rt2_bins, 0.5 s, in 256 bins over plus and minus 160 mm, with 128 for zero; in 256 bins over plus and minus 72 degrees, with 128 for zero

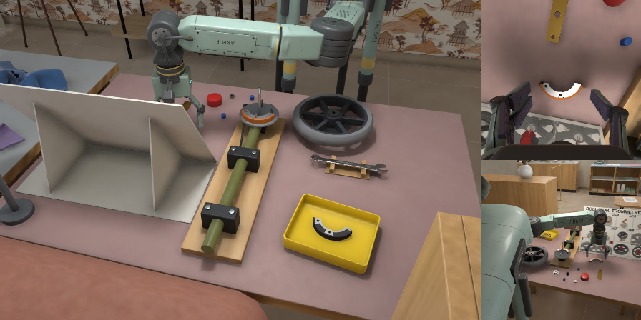R 551 -501 844, 0 0 -100, 7 100 0, 98. Base. Camera 1403 -389 1459, -75 4 -66, 7 100 -3

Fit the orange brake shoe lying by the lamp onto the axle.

0 127 128 109 128 128 128 48 128 128 128
